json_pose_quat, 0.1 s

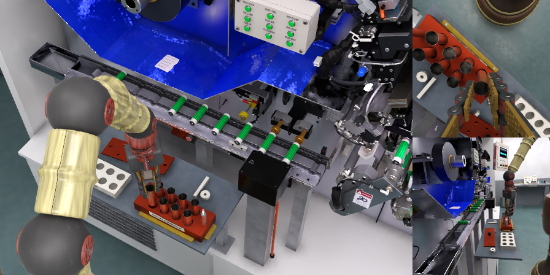R 437 316 128, 0 0 -100, -88 48 0, 23. Base. Camera -29 -457 1428, 42 47 -78, 73 -68 -2
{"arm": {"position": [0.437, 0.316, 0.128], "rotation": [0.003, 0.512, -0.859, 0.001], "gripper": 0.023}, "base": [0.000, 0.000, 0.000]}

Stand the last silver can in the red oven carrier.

{"arm": {"position": [0.438, 0.317, 0.122], "gripper": 0.020}}
